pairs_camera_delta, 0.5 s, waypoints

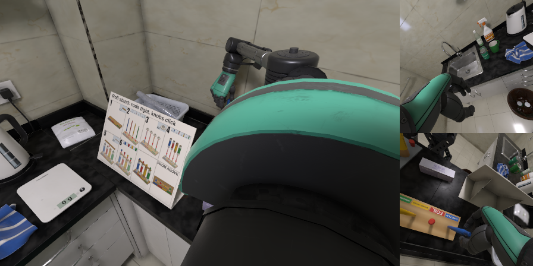R 110 -109 791, 23 58 78, -70 66 -29, 10, tips 15 29 124, 16 65 125, 6 43 74, -10 41 66, -21 39 59. L -476 303 7, -2 78 62, 95 22 -24, 30, tips 15 -24 125, 24 -69 126, 6 -69 126, -10 -41 66, -21 -39 59. Base. Head -63 38. Camera 1433, 2 -78 -63

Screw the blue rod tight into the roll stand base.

R: position x=+2 y=+0 z=-1 rotation rx=+0.8 ry=-32.3 rz=-26.8 grip=+1 thumb thumb_x=+0 thumb_y=+0 thumb_z=+0 index index_x=+0 index_y=-1 index_z=+0 middle middle_x=+0 middle_y=+1 middle_z=+0 ring ring_x=+0 ring_y=+0 ring_z=+0 little little_x=+0 little_y=+0 little_z=+0 | L: position x=+0 y=+0 z=+0 grip=-1 thumb thumb_x=+0 thumb_y=+0 thumb_z=+0 index index_x=+0 index_y=+1 index_z=+0 ring ring_x=+0 ring_y=+0 ring_z=+0 little little_x=+0 little_y=+0 little_z=-1
